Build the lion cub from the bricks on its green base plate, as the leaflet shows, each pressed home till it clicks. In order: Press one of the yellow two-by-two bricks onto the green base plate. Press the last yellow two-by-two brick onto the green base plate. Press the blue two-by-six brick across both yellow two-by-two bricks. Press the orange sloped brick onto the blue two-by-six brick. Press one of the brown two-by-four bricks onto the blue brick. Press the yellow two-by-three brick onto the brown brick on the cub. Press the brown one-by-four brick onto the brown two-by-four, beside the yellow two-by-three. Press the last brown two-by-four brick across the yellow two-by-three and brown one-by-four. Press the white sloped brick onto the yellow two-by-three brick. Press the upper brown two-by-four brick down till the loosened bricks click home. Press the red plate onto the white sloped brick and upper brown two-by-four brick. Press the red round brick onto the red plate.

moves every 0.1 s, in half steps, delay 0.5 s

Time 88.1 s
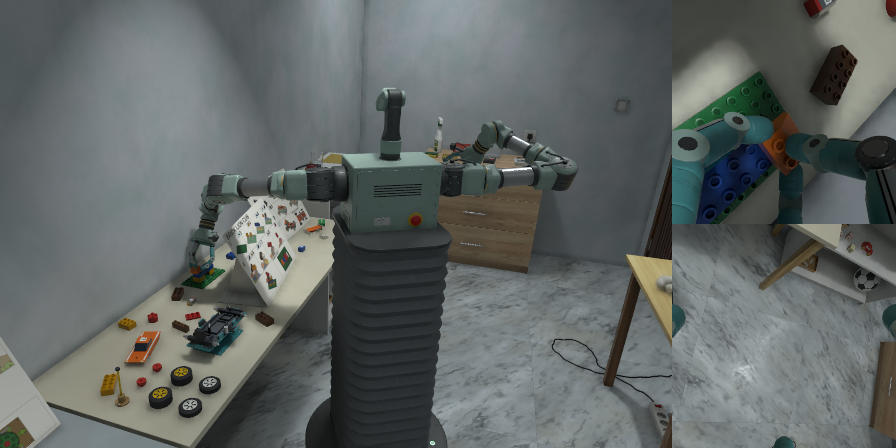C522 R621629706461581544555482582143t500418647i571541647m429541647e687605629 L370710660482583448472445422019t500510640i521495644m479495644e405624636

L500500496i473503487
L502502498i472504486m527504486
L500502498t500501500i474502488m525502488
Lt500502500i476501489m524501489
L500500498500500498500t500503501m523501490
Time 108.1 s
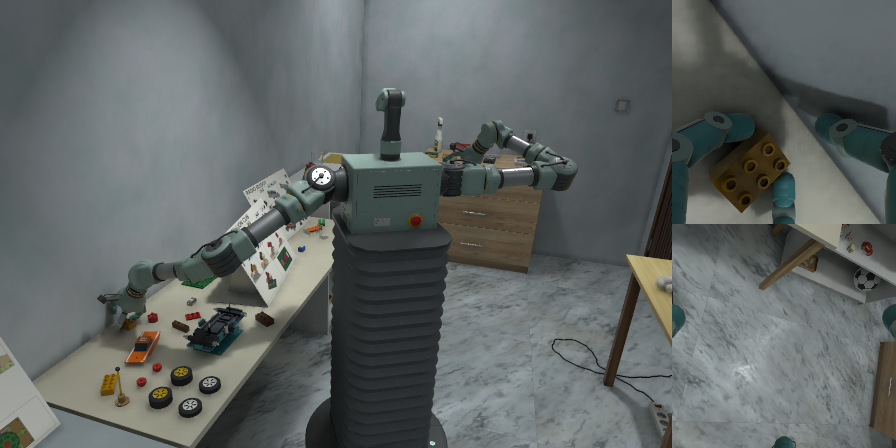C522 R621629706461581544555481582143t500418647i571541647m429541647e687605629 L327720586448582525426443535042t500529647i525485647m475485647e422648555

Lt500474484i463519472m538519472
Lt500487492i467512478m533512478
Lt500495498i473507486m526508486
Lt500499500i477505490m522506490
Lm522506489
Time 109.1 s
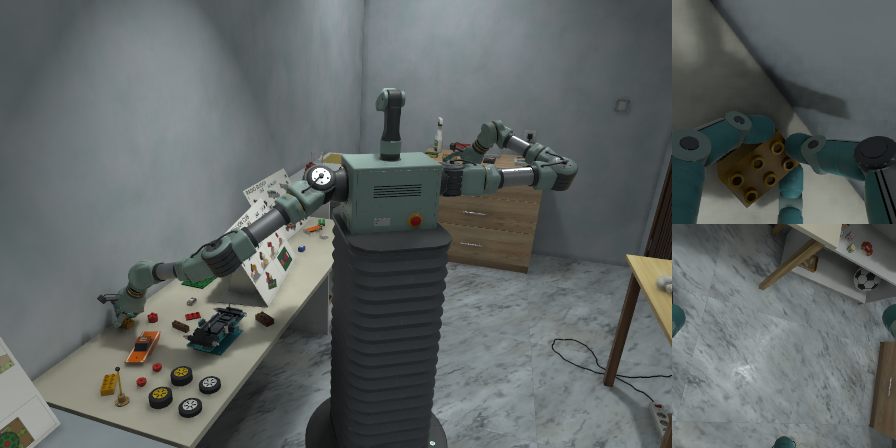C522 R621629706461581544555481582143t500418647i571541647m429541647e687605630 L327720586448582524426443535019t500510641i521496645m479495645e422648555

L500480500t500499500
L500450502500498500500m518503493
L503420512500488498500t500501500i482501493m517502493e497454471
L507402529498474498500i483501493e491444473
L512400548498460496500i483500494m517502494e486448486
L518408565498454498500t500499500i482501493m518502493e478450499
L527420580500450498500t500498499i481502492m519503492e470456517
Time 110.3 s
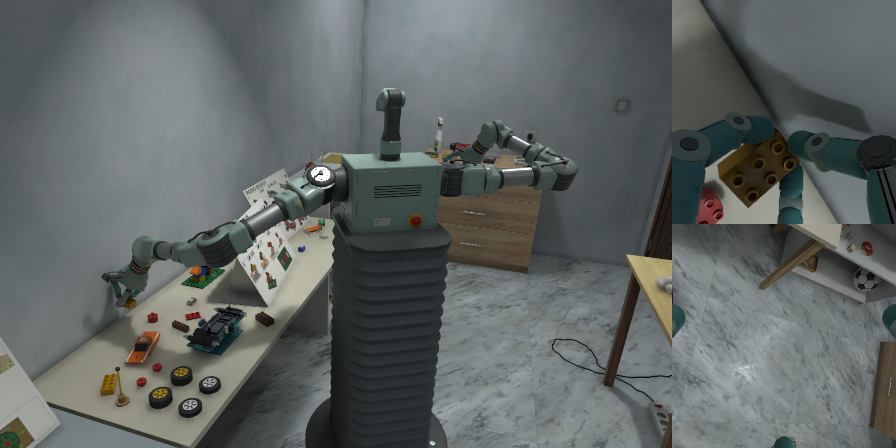C522 R621629706461581544555481581143t500418647i571541647m429541647e687605629 L329701594446583512419445519020t500512642i521495645m479494645e419636551

L552488605500450496500i484502494m516502494e441424622
L556494605502450496500t500501500i485501494
L558500606502450496500t500499500i484502493m517503493
L556504603502450496500t500498499i482504492m519504492
L556506603502448496500t500497498i481504491m520505491
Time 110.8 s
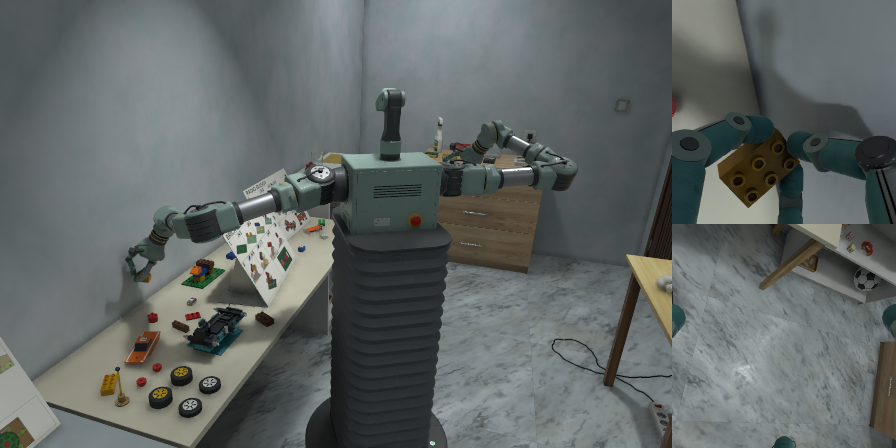C522 R621629706461581544555481582143t500418647i571541647m429541647e687605630 L338691616447585491417447486020t500511642i521495645m479494645e406620565

L556510601502450496500t500498499i481504492m519504491
L556512601502450496500i481503492m519504492
L557516599502450496500
L559520598502450496500m520504491
L561522596502450498500m519504491
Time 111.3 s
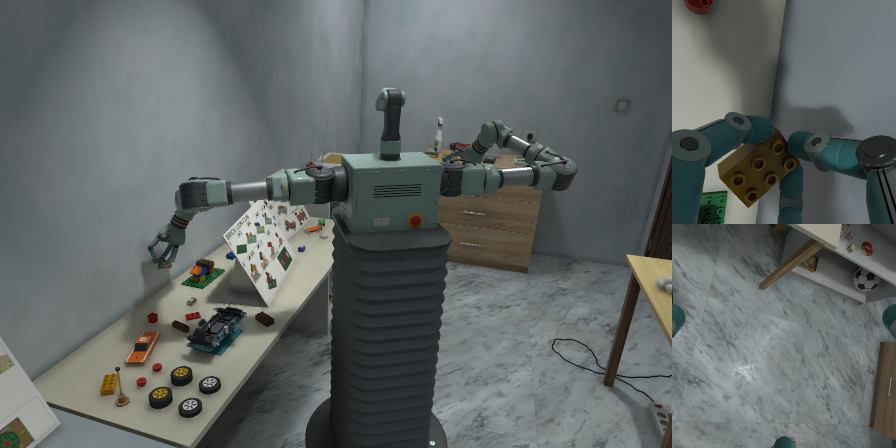C522 R621629706461581544555482582143t500418647i571541647m429541647e687605629 L350692637456586475426449457020t500511641i521495645m479495645e398612592

L563526592504450498500m519504492
L564530588504450498500
L563532578504454498500
L559530565502460498500t500499500
L545524546502470498500m518503492
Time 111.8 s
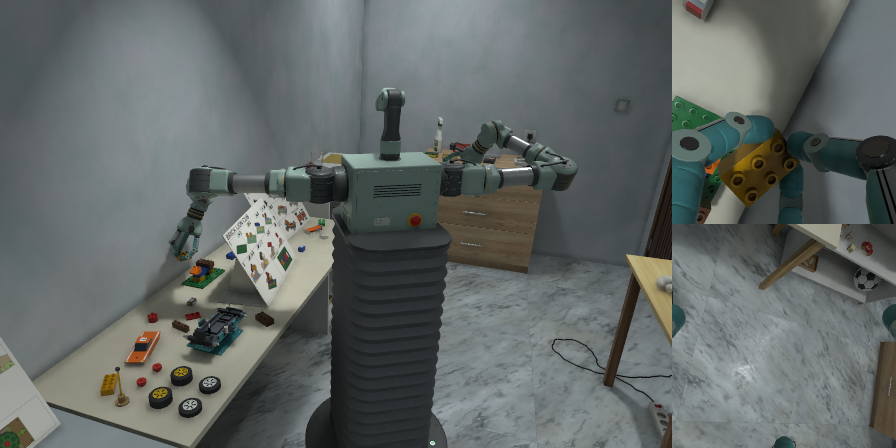C522 R621629706461581544555482582143t500418647i571541647m429541647e687605629 L361695656468587463442451435020t500511641i521495645m479495645e400612620

L527514523
Li482502493m518503493
L504498498502498500500i483502493m517503493
Lt500501500i483501494m516502494
Li484501494
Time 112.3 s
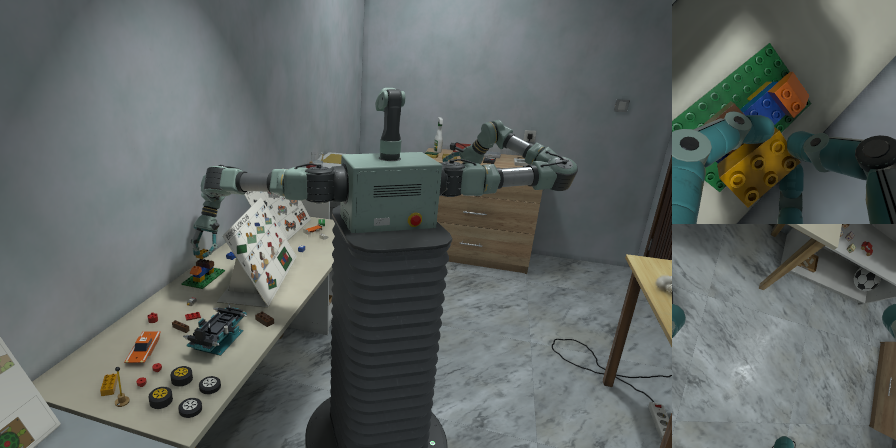C522 R621629706461581544555482582143t500418647i571541647m429541647e687605629 L375702674483588456468453418020t500511642i521495645m479495645e406619640

hold
L500498500t500499500i483502493m517503493
L496500500t500498499i482503492m518504492
L494502499502502500500t500497499i481504492m519504492
L494504499t500498499i482503492
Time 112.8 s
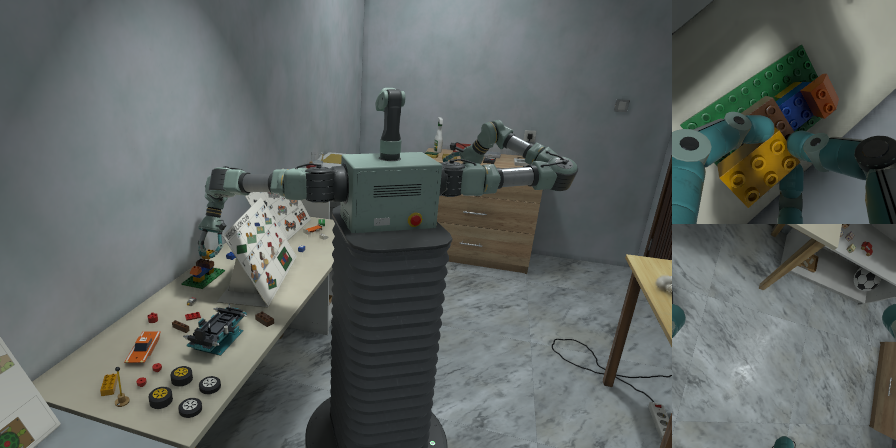C522 R621629706461581544555481582143t500418647i571541647m429541647e687605629 L376703675485589456471454416021t500512642i521495645m479495645e407620641

L498506500m518503492
L500508498t500499500i483502493m517503493
L502508498t500500499
Lt500501500
Li484502494m516502494
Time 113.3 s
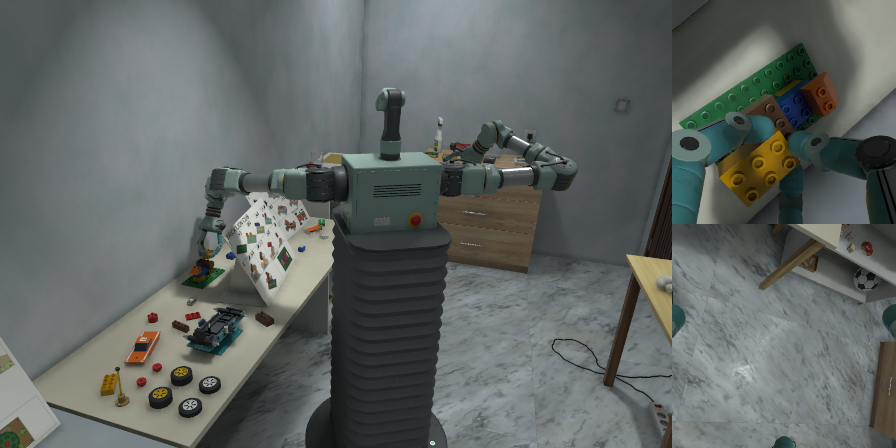C522 R621629706461581544555482582143t500418647i571541647m429541647e687605629 L375703675485589457471454416020t500511642i521495645m479495645e407620641

L500498498t500498499i482503492m519503492
Lt500496499i480504492m520504491
Li480504491m521504491
Lt500497499
L500504498t500498499i481503492m519503492
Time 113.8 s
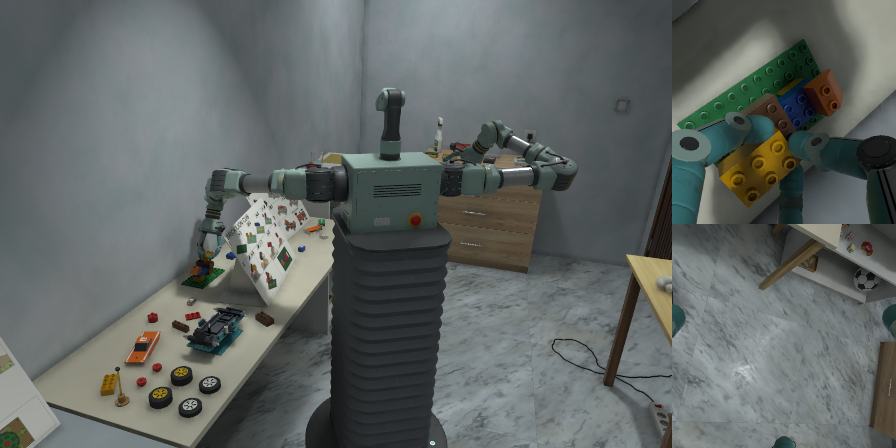C522 R621629706461581544555482582143t500418647i571541647m429541647e687605629 L375705675484589457470454416020t500511641i521495645m479495645e407621642

L500514500t500500499i483502493m518503493
L502522500t500501500m517502493
L502524500i484501494m516501494
L502518500t500497499i481501493m518501493
Lt500491496i477502490m523502490
Lt500489495i475504488m526505488
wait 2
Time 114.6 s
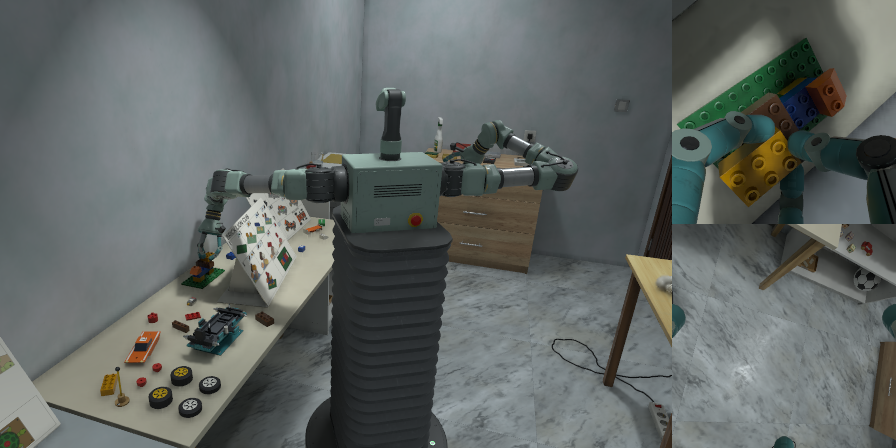C522 R622629706461581544555482582143t500418647i571541647m429541647e687605629 L375707676484589457471454416021t500514642i521498644m479497644e408622643

Lm525504488
hold
hold
L498496496t500495497i488503495m512503495
L499494494t500501500i499500500m501500500
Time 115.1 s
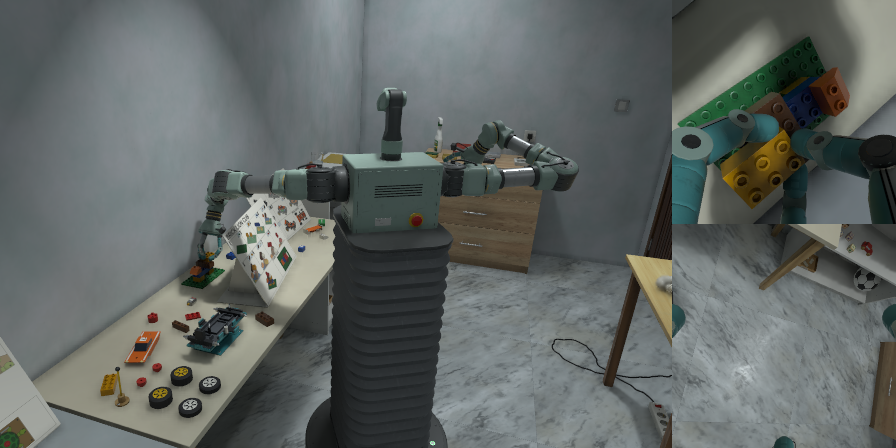C522 R622629706461581544555482582143t500418647i571541647m429541647e687605629 L375707676484589457471454416021t500514643i521499643m479499643e408623643

L499494494t500502500i501499500m499499500
Lt500503501i502499500m498499500
Lt500504501i502498500m497498500
Lt500510502i506493501m494493501
Lt500512502i509490502m491490502
Lt500511502i507488502m490489502
Lt500507502i506487503m491488503
L500500498t500506502i507486503m491487503
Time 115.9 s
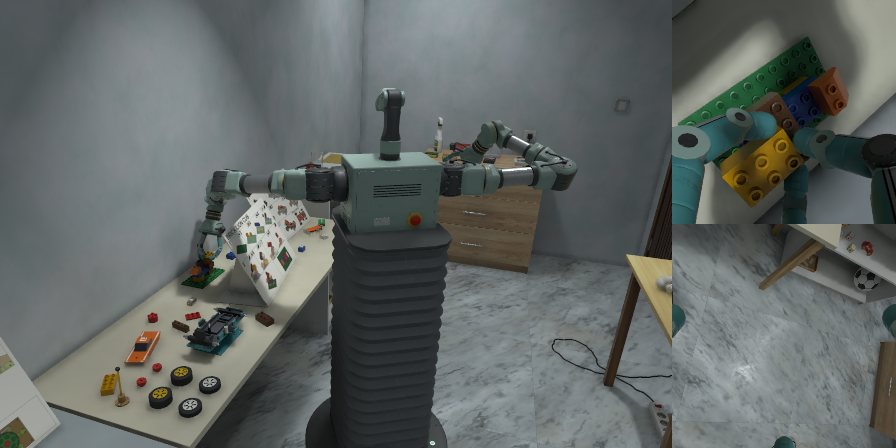C522 R621629706461581544555482582143t500418647i571541647m429541647e687605629 L375707676484589457470454416027t500517643i523498644m477497644e408622642

L500496498t500504501i507485503m492486503
L500488498i508486503m498489502
L499462490i501496501m504499500
L499440476t500507500i502500500m500501500
L495440439t500515500i508498499m492498499
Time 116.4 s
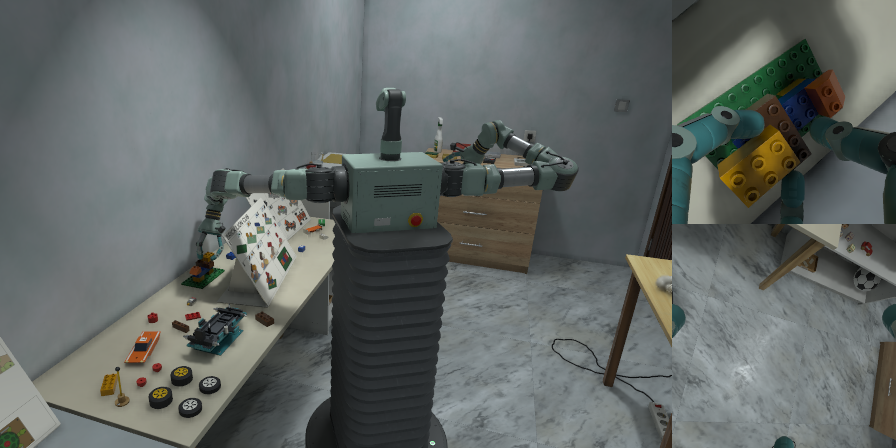C522 R622629706461581544555482582143t500418647i571541647m429541647e687605629 L375705675484589457471454416047t500532646i528490645m469488645e408621642

L490458402t500517500i511496499m488495499
L487478374498504502500
L484490363496508502500
L487498359492512503500
L487502359492512503500
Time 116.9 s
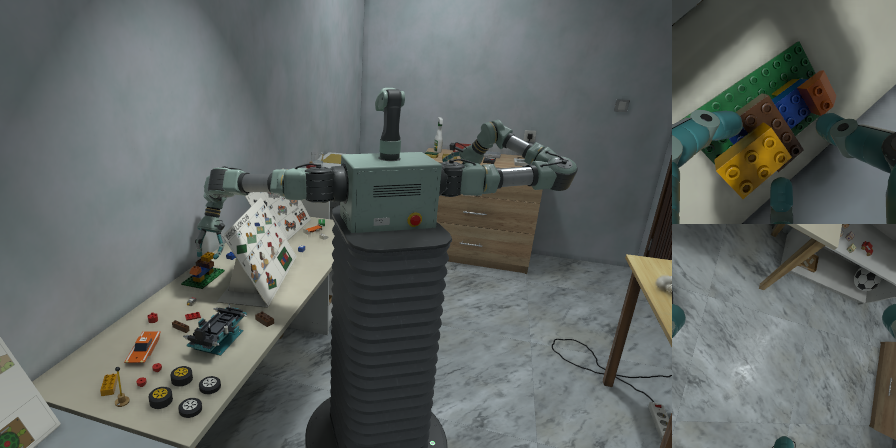C522 R621629706461581544555482582143t500418647i571541647m429541647e687605629 L375700674484589457470454416063t500538647i535478647m466479647e404616636

L489506360492512503500
L489508360492512501500
L491510360492512501500
L493512360492514503500
L497516361494512503500
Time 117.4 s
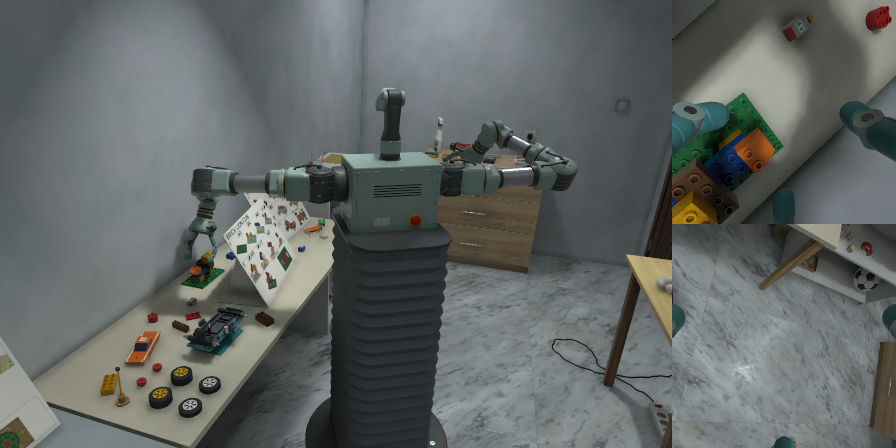C522 R621629706461581544555481582143t500418647i571541647m429541647e687605629 L372696648481588456467452419087t500552647i545474646m456474646e398613610

L499518361494512503500
L505522362494512503500
L508526364494512503500
Re500502502 L516530369e524474430
L523534376e521472446
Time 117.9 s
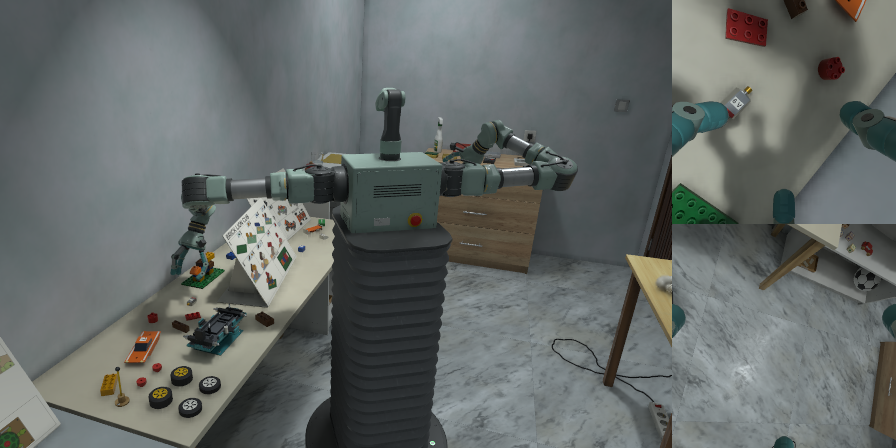C522 R621629706461581544555482582143t500418647i571541647m429541647e687605629 L369699616474584453460446425087t500552647i545474646m455474646e399612586

L529534397498502500500e514472467
L531532423e508480481
L526522455e503488494
hold
hold
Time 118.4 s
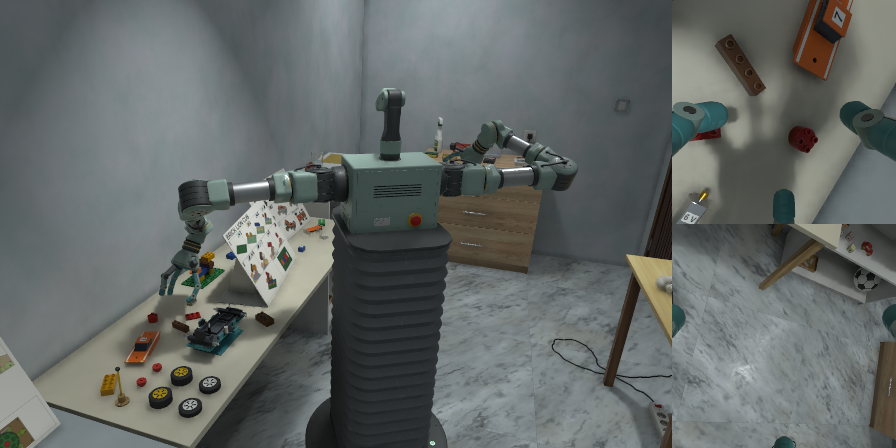C522 R621629706461581544555482582143t500418647i571541647m429541647e687605629 L370705589470582452456443430088t500552647i545474646m455474646e404608568

hold
hold
L502514496502496502500
L502530496e488506535
L502542496e482508546
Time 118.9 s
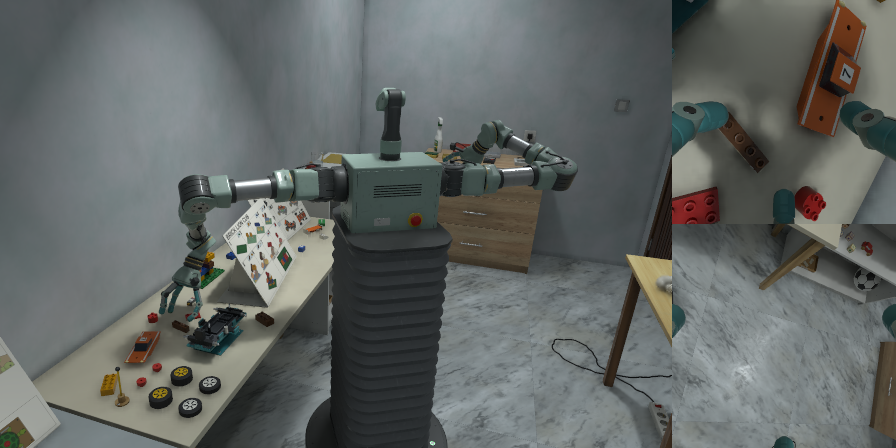C522 R621629706461581544555482582143t500418647i571541647m429541647e687605630 L375710579470582451456443431088t500552647i545474646m455474646e405606566

L502544496500498500500e480512552
L502536498
L502524498
L502512498
hold
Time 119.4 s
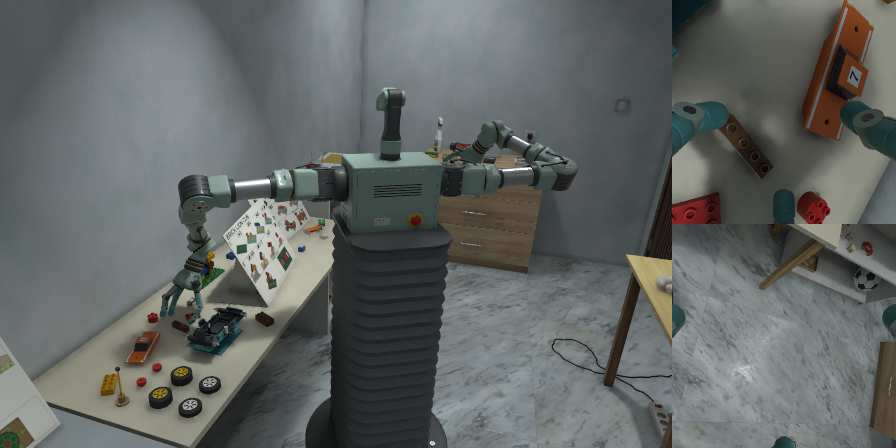C522 R621629706461581544555482581143t500418647i571541647m429541647e687605629 L375714578470582451457443430088t500552647i545474646m455474646e404606570

hold
Lt500496500i496502500m504502500
Lt500488500i490506500m510506500
Lt500499500i499501500m502501500
Lt500491498i488507498m513507498
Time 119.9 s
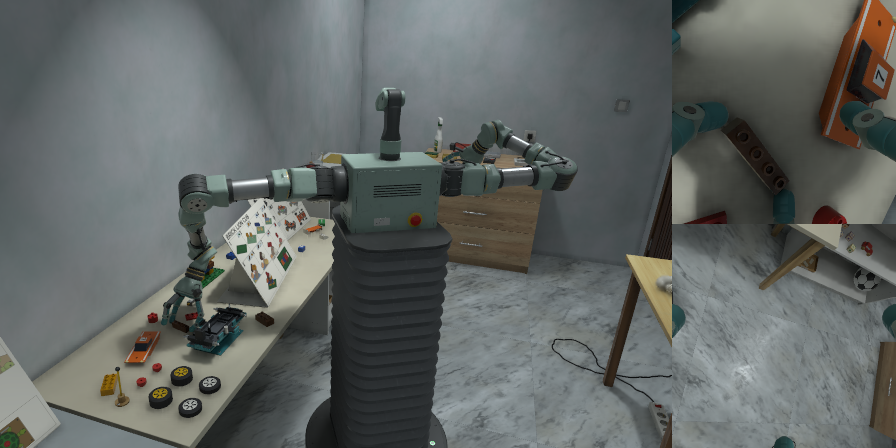C522 R621629706461581544555482582143t500418647i571541647m429541647e687605629 L375719578470582451458443430088t500552647i545474646m455474646e402609575

Lt500479495i473515492m527515492
L500498498t500466489i460523482m540523482
Lt500473490i460520481m539520481
Lt500514505i499495502m500494502
Lt500524509i499488503m500487503
Li499486503m500485503
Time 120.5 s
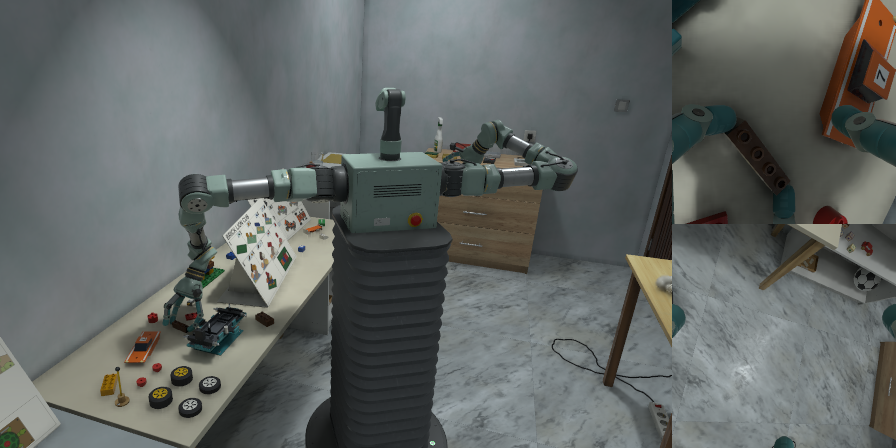C522 R621629706461581544555482582143t500418647i571541647m429541647e687605629 L375719578470582451458443430070t500543646i538479646m463479646e402609576

Li497492501m502491501
Li495493500m505492500
Li494496499
Li494497499m506496499
Li493499499m507498499
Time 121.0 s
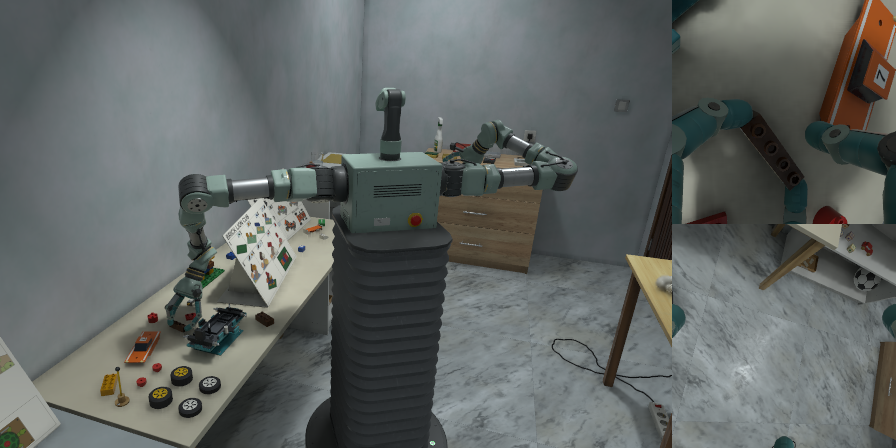C522 R621629706461581544555482582143t500418647i571541647m429541647e687605629 L375719578470582451458443430066t500538646i538481647m462482647e402609576

Li493500499m507500499
Li492501498m508501499
Li492502498m509501499
Li491502498m509502498
L500482500i491503498m510502498
L498452500i490504498m510503498
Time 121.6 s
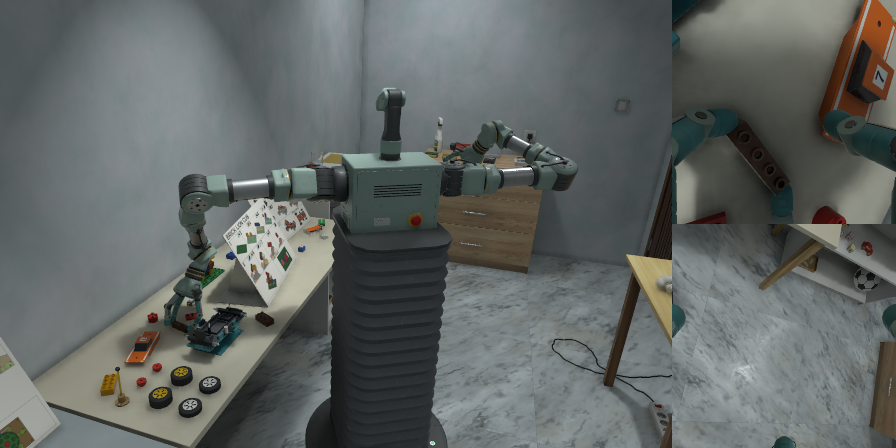C522 R621629706461581544555482582143t500418647i571541647m429541647e687605629 L375719578470582451458443430070t500540647i537476647m462476647e402608575

L490420513m511503498
L480400536i489504498m511504498
L470400565m512504498
L465410590i488504498
L463426608i487503498m513504498
L463440620
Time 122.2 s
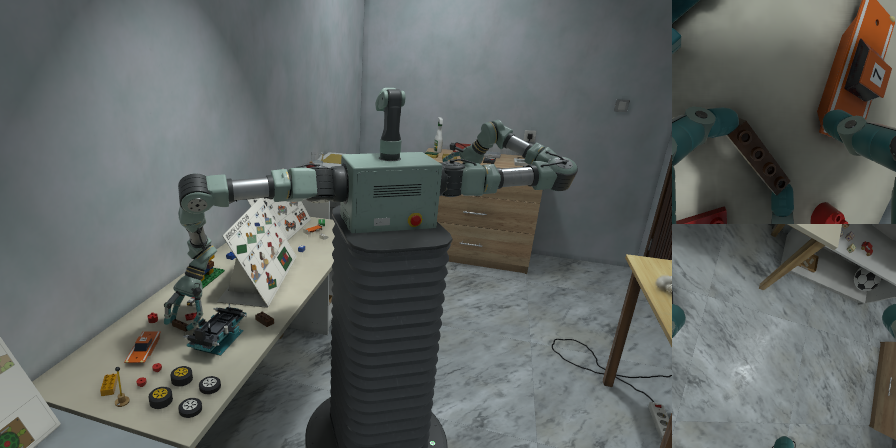C522 R621629706461581544555482582143t500418647i571541647m429541647e687605629 L375713579470582451458443430068t500540647i538478646m463477647e403606571

L469452627498502500500i486503498m514503498
L472462630i485503498m514503498
L476470632498504500500
L478476634i485503498m515503498
L482480637i484503498
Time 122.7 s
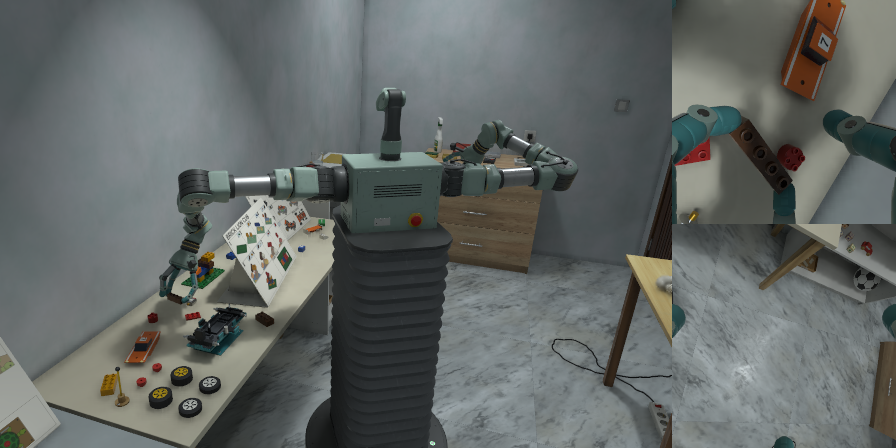C522 R621629706461581544555482581143t500418647i571541647m429541647e687605630 L368696597470582451458443430067t500540647i538480646m463480647e402603574

L486486637500502502500m516503497
L490490638500504502500i483503497m517503497
L493496638e507538628
L502502637m518503497e514528635
L512506634498504500500i482503496m518503496e524514638
